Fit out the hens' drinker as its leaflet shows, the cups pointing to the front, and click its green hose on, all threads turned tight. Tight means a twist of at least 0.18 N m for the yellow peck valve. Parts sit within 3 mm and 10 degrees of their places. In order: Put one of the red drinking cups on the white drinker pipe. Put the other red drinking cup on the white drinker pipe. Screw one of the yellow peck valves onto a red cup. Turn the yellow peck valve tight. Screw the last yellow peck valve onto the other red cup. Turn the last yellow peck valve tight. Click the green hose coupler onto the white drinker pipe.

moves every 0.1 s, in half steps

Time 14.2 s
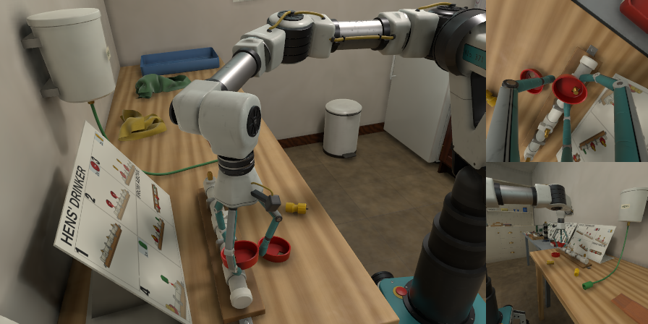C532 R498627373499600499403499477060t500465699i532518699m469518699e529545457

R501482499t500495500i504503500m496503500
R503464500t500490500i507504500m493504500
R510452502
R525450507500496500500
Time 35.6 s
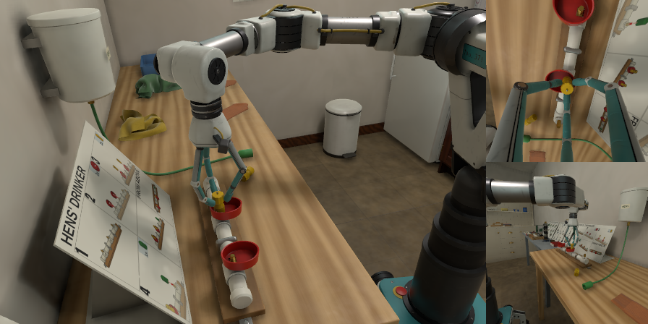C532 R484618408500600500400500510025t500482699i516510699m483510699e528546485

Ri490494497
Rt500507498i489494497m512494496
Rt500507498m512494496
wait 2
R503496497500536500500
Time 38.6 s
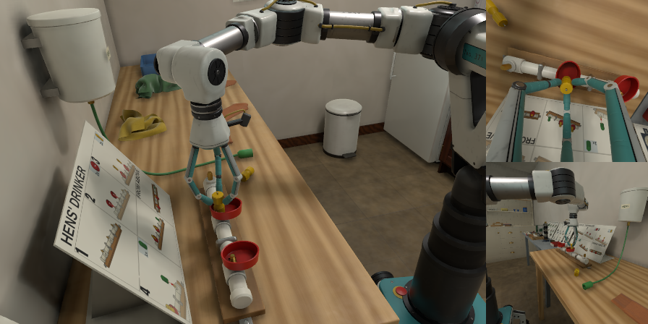C532 R484618408500600500502500400027t500480699i517509699m483509699e529541484

R503498500500370500500t500498500i503502500m498501500
R503498500500354500500i502501500
R503498500500350500500m499501500
R501498499500348500500t500499500i501501500m498501500
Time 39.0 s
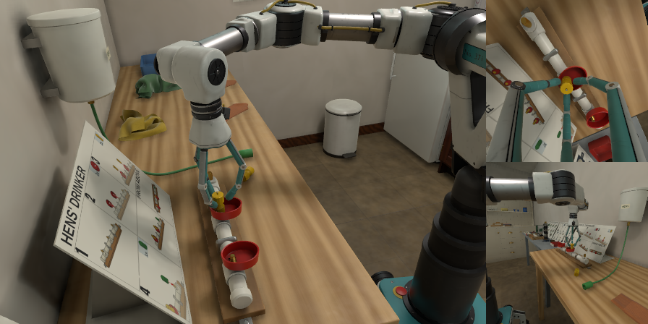C532 R484618408500600500573500431031t500478699i519510699m481510699e529542485

R501496499500348500500m498501500
R501498499500348500500t500499500i501501500m499501500
R503498497500348500500e500502500
R503498497499348501500
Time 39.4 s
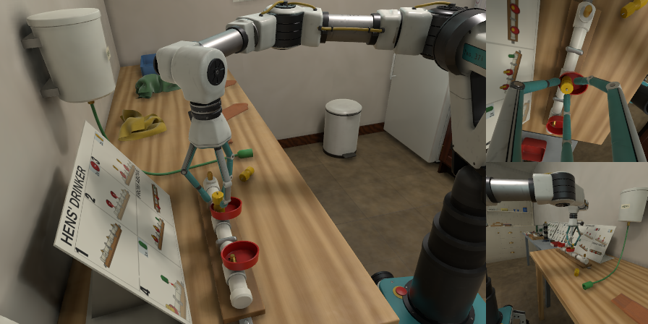C532 R484618408501600500600499509034t500477699i520511699m480511699e529543485

R503498497499348501500
R501498499500348500500t500499500
R501498499500346500500
R501498499500346500500
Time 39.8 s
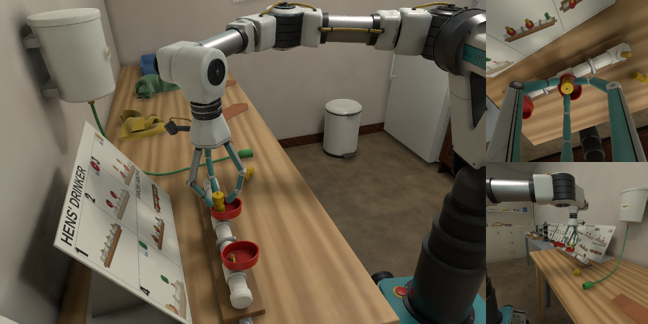C532 R484618408500600500558500581034t500476699i520511699m480511699e528544485

R503498497500346500500
R503498500500348500500
R504498499500348500500
R501498499500348500500
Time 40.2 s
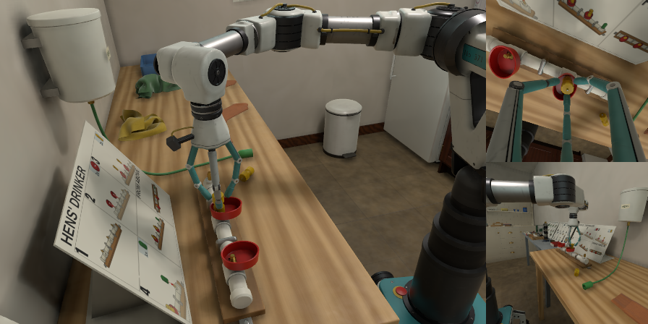C532 R484618408500600500477500597034t500476699i520511699m480511699e528545485

R501496499500348500500
R501496499500348500500
R503496497500348500500
R503498497500346500500
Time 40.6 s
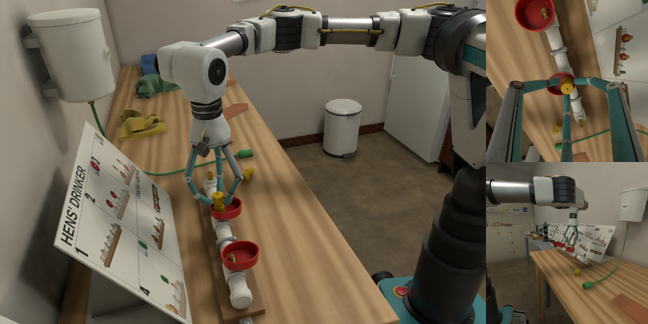C532 R484618408500600500412500547034t500476699i520511699m480511699e528546485

R501498499500346500500m501500500e500500500
R501498499500346500500t500504500i496498500m504498500
R501498499500350500500
R503498497500382500500m504497500
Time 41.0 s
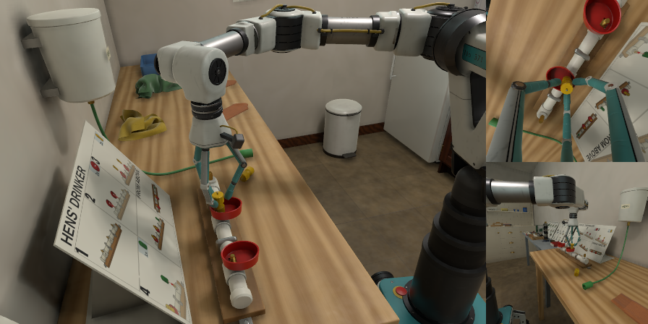C532 R484618408500600500407500464027t500480699i517510699m483510700e528546485

R503498497500428500500t500504500i496498500m503498500
Rm501500500
Rt500500501i500499500m502500499
Rt500503499i495496498m508496497
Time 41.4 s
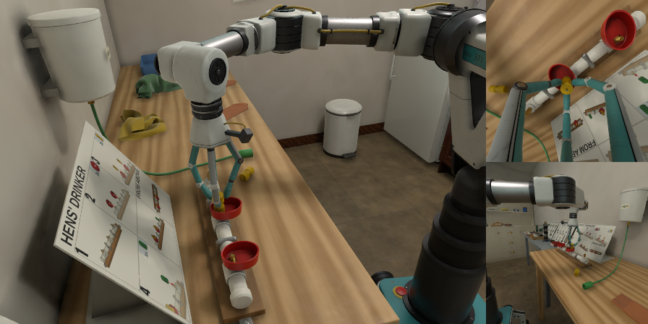C532 R484618408500600500416500445025t500481700i516509699m483509699e528546485

Rt500508497i490493496m514493495
R503498497500514500500t500509497i488494496m514493496
R504498499500556500500m513493496
R503498497500600500500
R503498497500632500500i488494496m513492495
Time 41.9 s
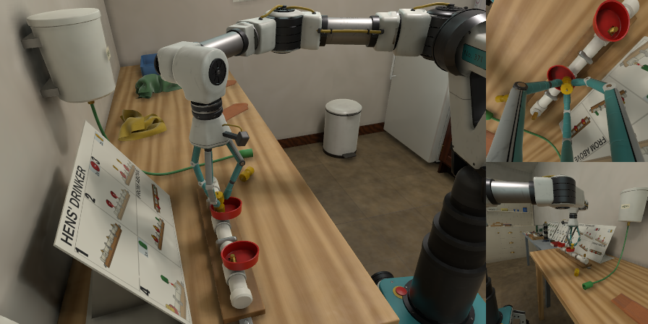C532 R484618408500600500406500467022t500483699i515508699m485509699e528546485

R503498497500646500500m513491495
R503498497500652500500t500508497i487494495m514490495
R503498497500652500500t500510497i485493495m516489494
R503498497500652500500t500511496i483492494m517488493
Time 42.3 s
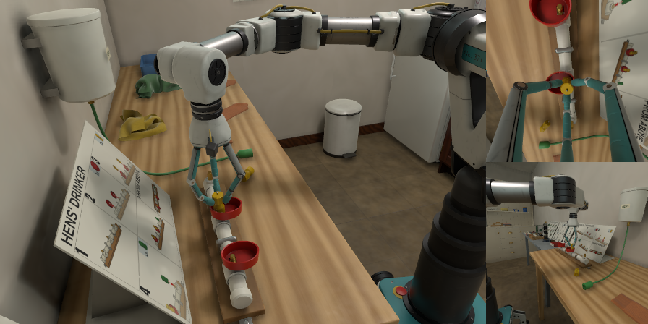C532 R484618408500600500412500547022t500483698i515508699m485509699e528546485

R504498499500652500500e501494501
R504498499500654500500
R504496499500654500500t500510497
R503496497500654500500
